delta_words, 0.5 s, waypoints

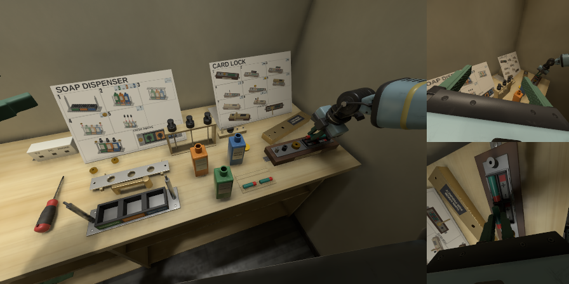R 407 477 484, -8 96 28, 29 29 -91, 13. L -334 133 246, 53 7 85, 83 14 -53, 110. Base. Head -8 47. Camera 553, 0 73 68, 100 0 0

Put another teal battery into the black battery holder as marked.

R left 1 down 4 tipnear 2 tipleft 7 close 2 L right 0
